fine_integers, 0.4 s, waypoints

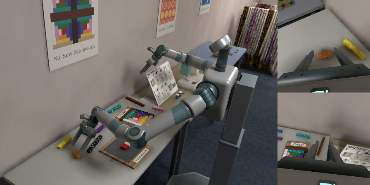R 687 -215 310, 57 0 -82, 0 -100 0, 45. L 702 600 63, 24 56 -79, 92 -40 0, 88. Base. Camera -167 1520 1106, 40 -79 -46, -87 -48 7
68734,-21532,30986,-29972,-30,-9391,4491,70173,59999,6296,-22379,-14689,-7599,8753,0,0,0

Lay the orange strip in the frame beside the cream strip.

69476,-23717,31271,-30007,90,-9386,4491,70203,60008,5377,-22447,-14648,-7651,8753,25,-24,-3
